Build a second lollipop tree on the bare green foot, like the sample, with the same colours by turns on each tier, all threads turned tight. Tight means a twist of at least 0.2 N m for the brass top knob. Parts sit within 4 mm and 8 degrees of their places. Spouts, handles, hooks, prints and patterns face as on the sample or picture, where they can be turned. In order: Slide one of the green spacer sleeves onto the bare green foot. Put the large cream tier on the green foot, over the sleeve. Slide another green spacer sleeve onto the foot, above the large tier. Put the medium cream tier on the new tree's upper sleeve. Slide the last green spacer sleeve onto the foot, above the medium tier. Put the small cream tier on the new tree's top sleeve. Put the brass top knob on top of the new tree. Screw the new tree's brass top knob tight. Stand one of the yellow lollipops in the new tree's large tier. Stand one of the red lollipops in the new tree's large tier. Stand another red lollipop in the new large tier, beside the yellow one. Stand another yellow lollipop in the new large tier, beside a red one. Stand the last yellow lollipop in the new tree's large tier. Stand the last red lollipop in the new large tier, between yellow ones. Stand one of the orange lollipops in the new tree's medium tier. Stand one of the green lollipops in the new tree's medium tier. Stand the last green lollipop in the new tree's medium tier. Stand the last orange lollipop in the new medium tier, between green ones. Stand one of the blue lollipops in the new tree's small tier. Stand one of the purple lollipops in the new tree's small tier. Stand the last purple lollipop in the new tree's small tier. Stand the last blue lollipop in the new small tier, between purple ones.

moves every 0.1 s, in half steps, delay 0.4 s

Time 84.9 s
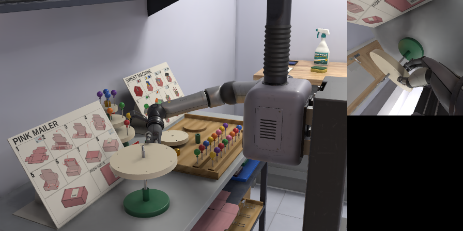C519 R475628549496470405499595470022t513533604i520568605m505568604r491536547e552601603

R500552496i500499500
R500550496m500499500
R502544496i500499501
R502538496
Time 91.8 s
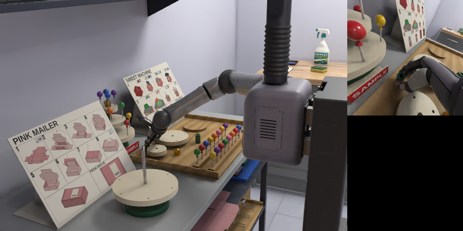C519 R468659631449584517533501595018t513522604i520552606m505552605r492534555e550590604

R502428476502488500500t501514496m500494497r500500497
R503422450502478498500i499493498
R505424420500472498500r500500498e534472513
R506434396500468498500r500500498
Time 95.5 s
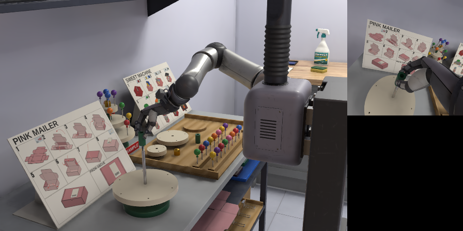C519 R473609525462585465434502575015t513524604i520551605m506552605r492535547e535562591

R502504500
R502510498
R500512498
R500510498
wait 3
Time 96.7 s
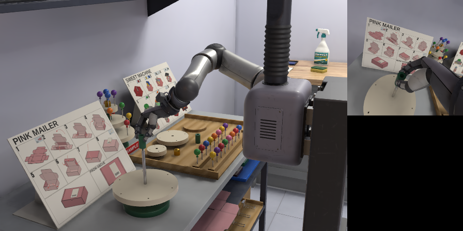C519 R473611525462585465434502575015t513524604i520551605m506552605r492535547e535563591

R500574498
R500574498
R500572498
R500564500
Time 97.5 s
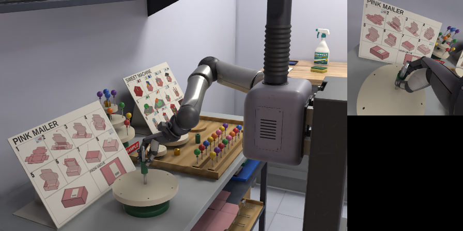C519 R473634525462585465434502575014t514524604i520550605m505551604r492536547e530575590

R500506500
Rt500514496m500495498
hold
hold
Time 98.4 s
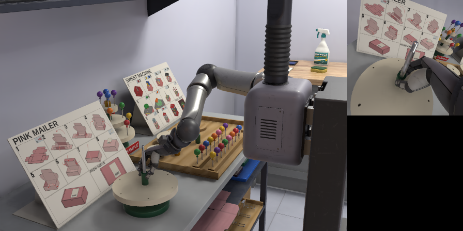C519 R473643525462585465434501575014t514524604i520550605m505551604r492536547e529581589

R524466524498504500500t499492500i500511500m500509500r500499502
R529458541490518500500t499484500i500519500m500517501r500498505
R523460560482536502500t499487500m500516501r500498506
R499478580474548502500t499492500r500499505
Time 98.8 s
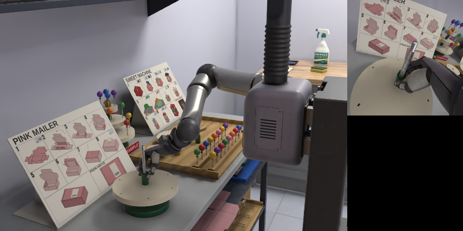C519 R473643525462585465434502575018t514521604i520552605m505552604r492536547e529581589

R476496596470554503500r500499504
R460510607470556503500m500502500e551526535
R456514611470556505500e545528527
R460514611470558505500e540526523
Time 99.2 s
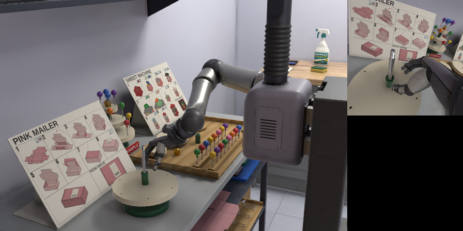C519 R477636532458583464442506581048t513508604i520569605m505568605r492534551e536578595

R468514611468558505500
R480512610468556505500
R494514610470556503500
R510514604470556503500
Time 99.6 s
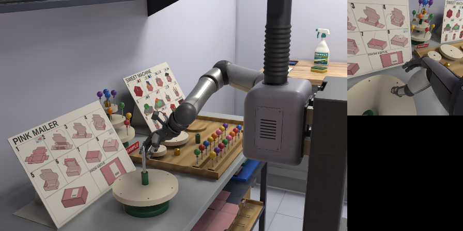C519 R471636551444576466472522594054t512506604i520572605m505572605r492533555e545581602

R522512596470556503500
R536512585470556505500
R545512579470558505500
R557512577470558505500
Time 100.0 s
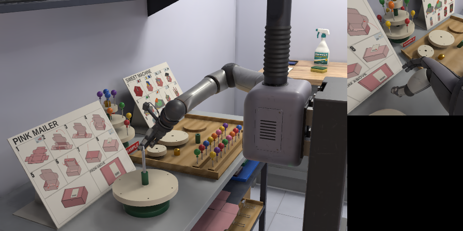C519 R466639572432568474505540591054t512506604i520572605m505573605r492533555e553584605

R569512577470556503500
R579512579468556503500
R583512578468556503500
R585512578468556503500
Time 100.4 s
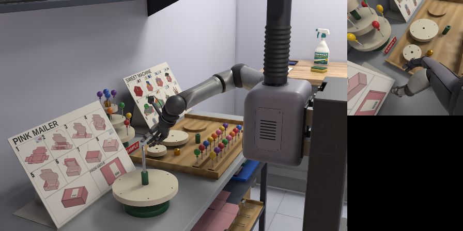C519 R472641589423562487534557575054t512506604i520572605m505573605r492533555e562586608

R585514578470556503500
R585514580470556503500
R585512580470558503500
R583512580470558503500
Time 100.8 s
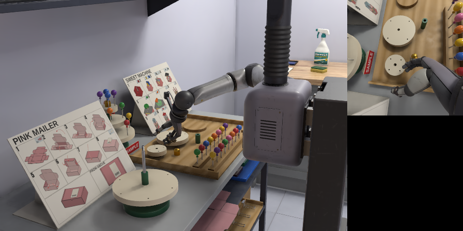C519 R485644604420560503555571545054t512506604i520572605m505573605r492533555e576586611

R581512577470556503500
R565512569472548503500
R545514557478540502500
R513520544486524502500
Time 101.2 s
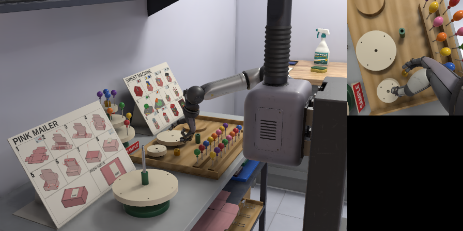C519 R501646620423561520563577509054t512506604i520572605m505573605r492533555e591586610

R491524530
R482518516
hold
hold
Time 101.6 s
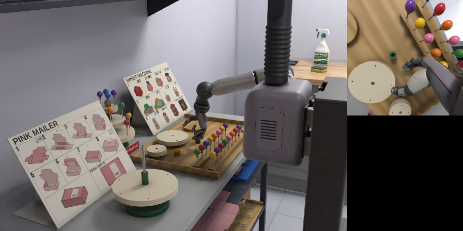C519 R514649633430564532559577476054t512506604i520572605m505573605r492533555e599586608

hold
R488514504
R476530510
R468534515
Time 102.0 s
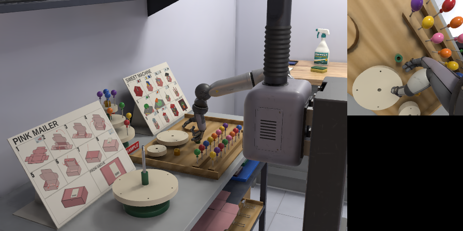C519 R512653638431565533558576471054t512506604i520572605m505573605r492533555e595586609

R468528515e460514505
R470516513e468516503
R474508510e472510503
R484502506
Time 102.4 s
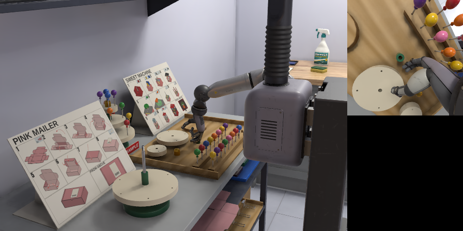C519 R510655639431565534558576471054t512506604i520572605m505573605r492533555e593587609

hold
hold
hold
Rt500506500i500494500m500495500
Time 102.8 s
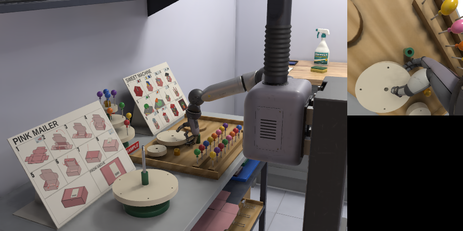C519 R505659641431565533558576471054t512506604i520572605m505572605r492533555e586589610

hold
Ri500499500m500495500
Rt500505500i500502500m500495500
Rt500504500m500495500
Rt500504500m501500500
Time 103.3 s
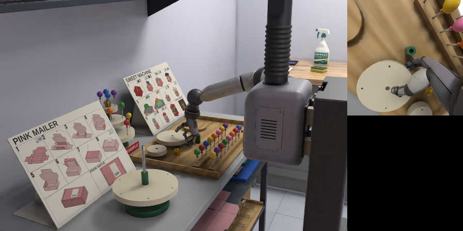C519 R504659642432565533558576471052t512507604i520572605m505571605r492533555e585589610

Rt500504500m500502500
Rt500504500
Rt500504500
Rt500504500
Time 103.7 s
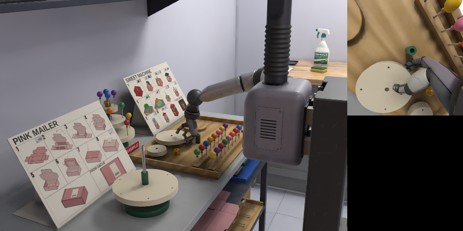C519 R504659642431565534558576471042t513513604i520571605m505565605r492533555e585589610

hold
Rt500503500
Rt500503500
Rt500503500
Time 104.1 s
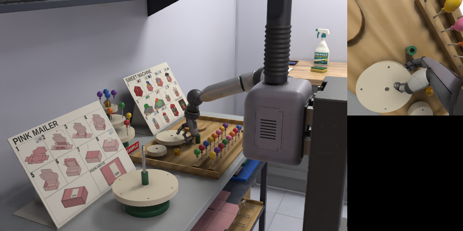C519 R504659642431564534558576471038t513518604i520571605m505567605r492533555e585589610

Rt500503500
Rt500503500
Rt500503500
hold
Rt500502500
Rt500502500
Rt499503500
hold
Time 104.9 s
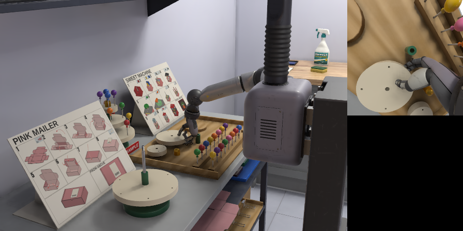C519 R504659642431564534558576471031t513526604i520571605m505567605r492533555e585589610

Rt500503500
Rt500503500
Rt500503500
Rt500503500
Rt500503498i500497500m500497499
Rt502514494i499491500m500491498r500501498
Rt503524488i499485499m500485496r500500497
Rt504526486i499484498m500484495
R500498498502500504500t504526486m500484495r500500498
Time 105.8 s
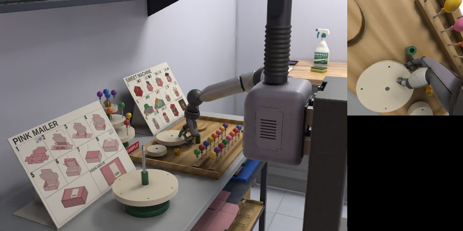C519 R504659642431564534558576471026t513531605i520571605m505568606r492533555e585589610

R502496498506500510500r500500498
R504494498510502520500r500500498
R506492496515502528500i499489498r500500498
R508488496519500534500
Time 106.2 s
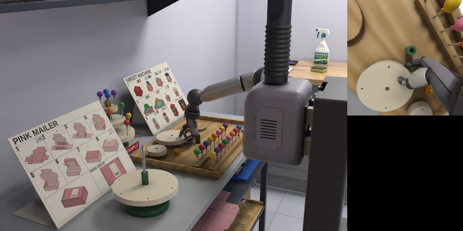C519 R504659642431564534557577471019t513533603i520565605m506564605r492533552e585589610

R508482494519500538500t503524488i499489498m499484495r500501498
R506470494519500540500
R506456494519500538500
R504440492515498530500t502523487i499488497r500501499
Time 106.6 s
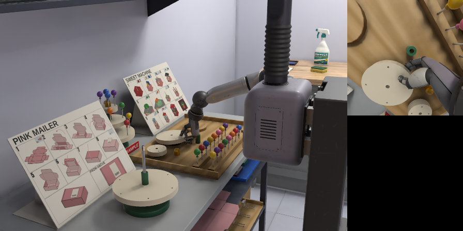C519 R504657642423551539546586477014t514537602i520563605m506563605r492534550e591589610

R502428490510494520500
R496422476506484512500
R487426450502472506500
R481434426500462502500
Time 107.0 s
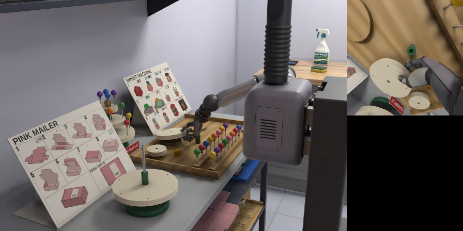C519 R505651641414527543525596488012t514537603i520563605m506562605r492535548e601588607

R476438414500456500500
R474438410500454500500
R474438410500454502500
R474438410500454502500
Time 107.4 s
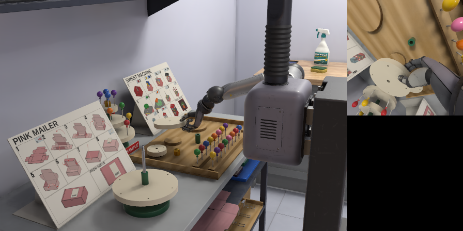C519 R504638636408520534519598493012t514537603i520563605m506562605r492535548e607586605

R474438412500454502500
R474438412500454500500
R474438412500454500500
R472438410500454500500
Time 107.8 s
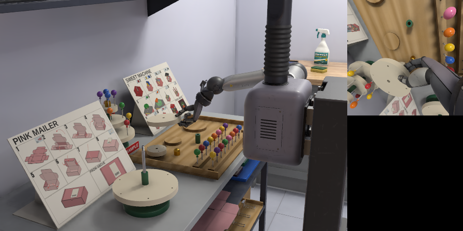C519 R500627619402520507520598498012t514537603i520563605m506562605r492535548e610585604

R472440410500454502500
R472440410500454502500t501523487r500501499
R472438412500454502500
R472440414500454500500
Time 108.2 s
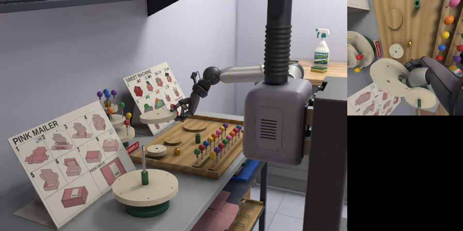C519 R495616602404520479520598504012t514537603i520563605m506561605r492535548e607584605

R475448418500454500500e436490515
R475458420500456500500e436496513
R475466418498456500500e432496509
R470474411498458502500
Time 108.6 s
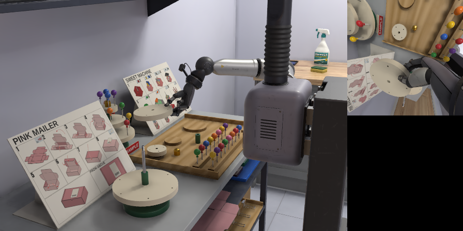C519 R491607588413520456518598509012t514537603i520562605m506562605r492536547e599582608

R466484397500458502500
R464494389500456502500
R464504387500456500500
R468510397500456500500
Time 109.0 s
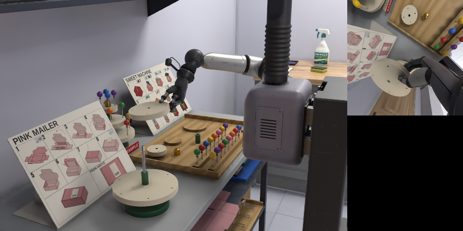C519 R486598571431520430515598514012t514537603i520562605m506562605r492536547e587581610

R472512408500460500500t500523488i499489498
R479518430498468500500
R487526454
R496526476
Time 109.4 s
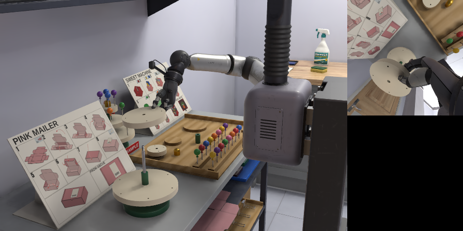C519 R481597551453520414510598517012t514537603i520562605m506562605r492536547e571579610

R500516490t503524487
R502506494500500502500
R500500496
hold
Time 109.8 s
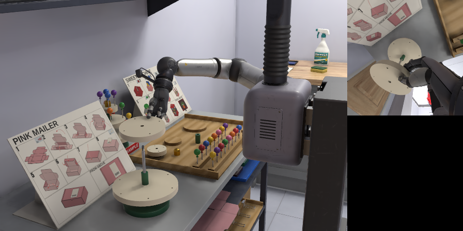C519 R477601539468519407507598518012t512536603i520561605m506562605r492536547e558580607

hold
R500512498492500500500
R500526498486502500500
R500536498480502500500
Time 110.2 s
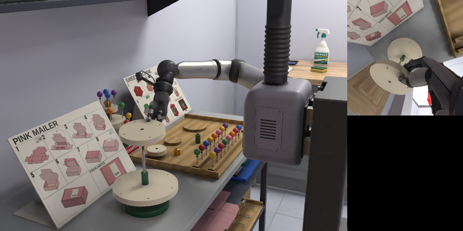C519 R477603538468519407506598518012t512536603i520561605m506562605r492536547e557581607

R500536498482502502500
R500534496488502502500
R502528496
R502518496498500500500
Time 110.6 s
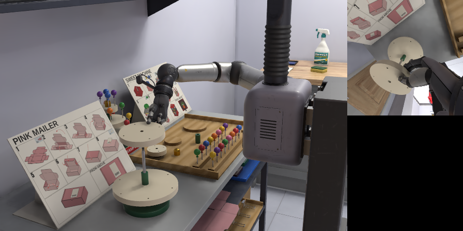C519 R477606538468514406506599513012t512536603i520561605m506562605r492536547e558582607

hold
hold
Rt504524487m499485495
hold
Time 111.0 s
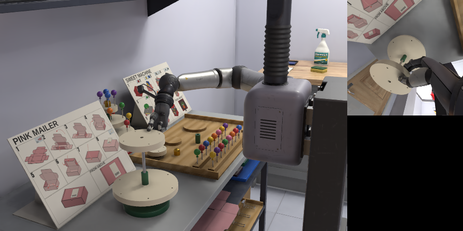C519 R477611538467507406506600506012t512536603i520561605m506562605r492536547e560587608

hold
R500502498
R502506498
R502512498
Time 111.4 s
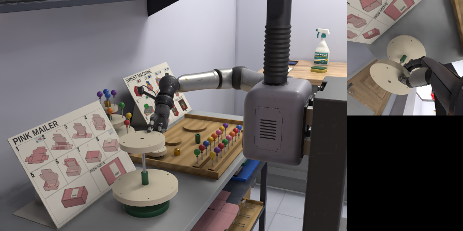C519 R477612538467507406506600506012t512536603i520561605m505561604r492536547e560587608

R502516498
R500512496
R500506496
hold
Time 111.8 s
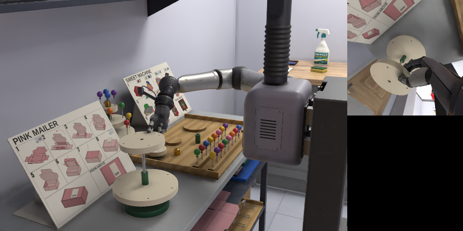C519 R477613538467507406506600506012t513536603i520561605m505561604r492536547e560588608

hold
hold
R500516498t502513494i500495499m499493498
R500536496t501500500i500499500m500499500
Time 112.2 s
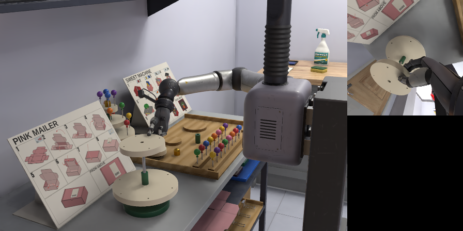C519 R477615538467507406506600506012t513536603i520561605m505561604r492536547e560588608

R500550496t500499500i500501500m500501500
R500554496t499498500i500503500m500503500
R500554496t499497499i500504500m500504500
R500554494t500490500i500505500m500504500r500499502
R500550494t500486500m500504500r500499504
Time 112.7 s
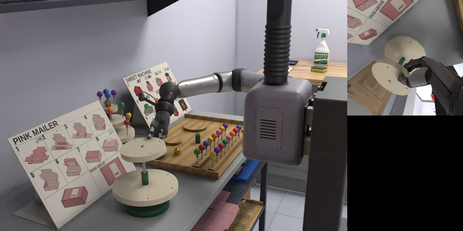C519 R477619538467507406506600506015t513534604i520562605m505562605r492536547e560589608

R500546496t500488501i500501501m500504501r500499504
R500538496i500498501r500499505
R500530498m500501500r500499504
R502518498t500498500i499497500m500497500r500499504e502514498
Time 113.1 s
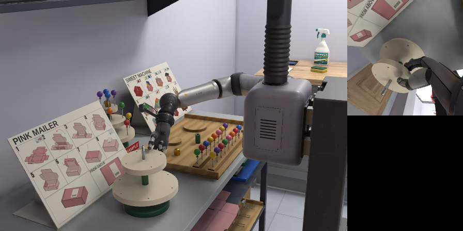C519 R477629538467507406505600505026t512528604i520567605m505567605r492536548e559593607

Rm500495500
Ri500498500m500493500
Ri500496500m500494500
Ri500496500m500496500
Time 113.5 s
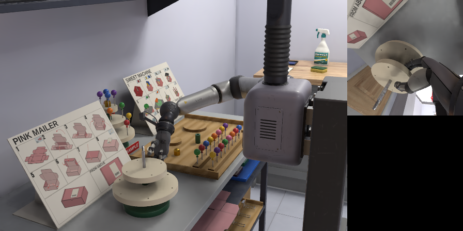C519 R477636537467507406506600505036t512519604i520566606m505570605r492534554e559596607

Rt500495500i500502500m500503500
hold
hold
hold
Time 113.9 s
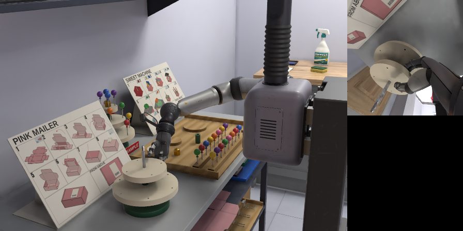C519 R477636537467507406506600506032t512518604i520563606m505563605r492534555e559597606

hold
R502500506
R506500516
R511500530
R515498540
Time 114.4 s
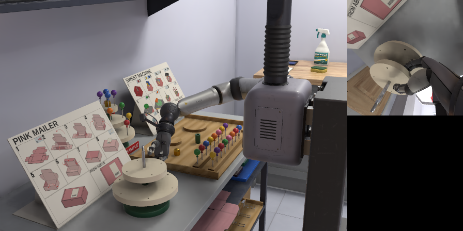C519 R477636537467507406506600506040t512513604i520565606m505566605r492534555e559597606

R519498550502500502500
R521498558506498502500
R517500576518496508500
R514500596530494511500
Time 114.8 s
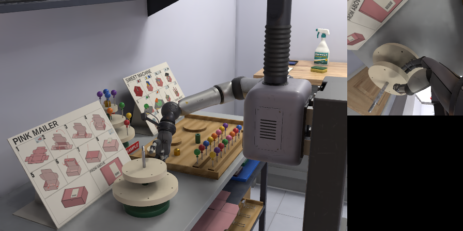C519 R479637541467507406506600506040t512513604i520565606m505566605r492534555e561597607

R508502614540494515500
R504504622544494517500
R506506624546494517500
R510506624544492517500
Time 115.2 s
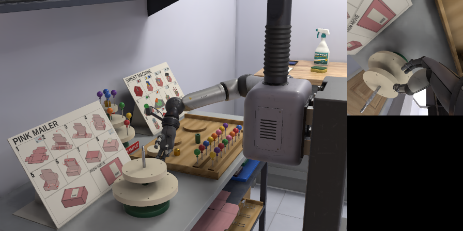C519 R482637553468512406503599512040t512513604i520565606m505566605r492534555e567596609

R522506624542494517500
R532506619542494517500
R546506613546492519500
R556506607552492521500
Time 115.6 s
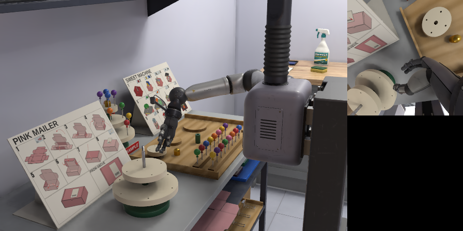C519 R483638576469534411491592538040t512513604i520565606m505566605r492534555e573591610

R568506601552492521500
R578506597550492519500
R584508592546494517500
R586508592546494517500
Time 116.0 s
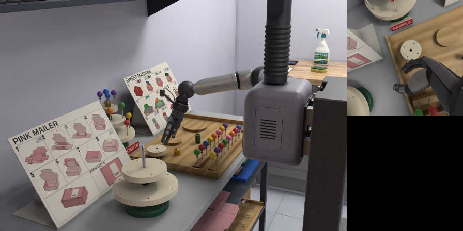C519 R490641599468554422479576561040t512513604i520565606m505566605r492534555e582589610

R586510590546494517500
R584508592546492517500
R584510590544492517500e567484469
R582510591544492517500e555482469
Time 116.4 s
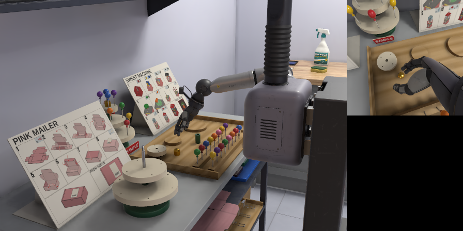C519 R503643617463571440468551580040t512513604i520565606m505566605r492534555e598586608

R573512579542494517500e542484473
R557516565536496515500
R529526537524498510500
R502534514
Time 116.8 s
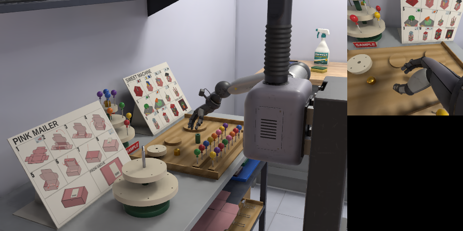C519 R517644633458580458460526588040t512513604i520565606m505566605r492534555e612584603

R490528500
R490514496500500500500
hold
hold
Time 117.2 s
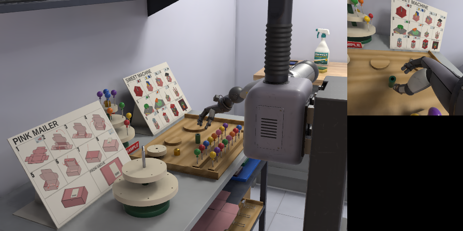C519 R528649646451584476456501590040t512513604i520565606m505566605r492534555e618582599

hold
hold
hold
hold
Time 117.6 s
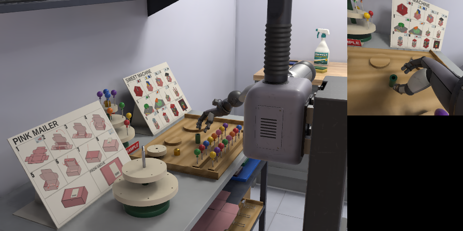C519 R527652646451584476456500590040t512513604i520565606m505566605r492534555e616583600

R498498498
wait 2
R486522492t501506500i500494500m500495500
R474542488
R472544487i500494500m500495500
R480532490t500504500i500494500m500495500
R490516492t500504500i500494500m500495500
Ri500494500m500495500
